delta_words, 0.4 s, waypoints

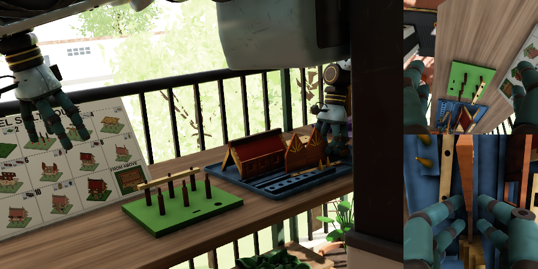R 345 352 1142, -22 96 -14, -53 0 85, 15, tips 18 -16 131, 19 15 131, -19 16 131, -19 -16 131. L -288 140 718, 14 98 16, -73 0 68, 112, tips 19 66 131, 19 -66 131, -19 -66 131, -19 66 131. Base. Camera 398, -2 23 97, 99 11 0

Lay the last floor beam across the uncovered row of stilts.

R right 0 close 15t500510500i500492500m500492500r500508500 L right 0 tipaway 0 close 1i500501500m500501500r500501500 B500500500
